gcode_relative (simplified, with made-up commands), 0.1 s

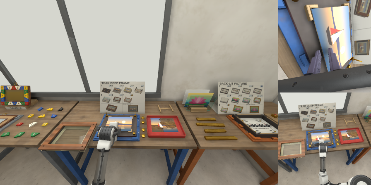R 725 165 35, 66 0 -75, 75 0 66, 20. Base. Camera 260 1 629, 86 1 -51, 1 -100 0

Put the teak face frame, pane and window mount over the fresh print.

G91 G1 X-5.1 Y-0.2 Z16.1
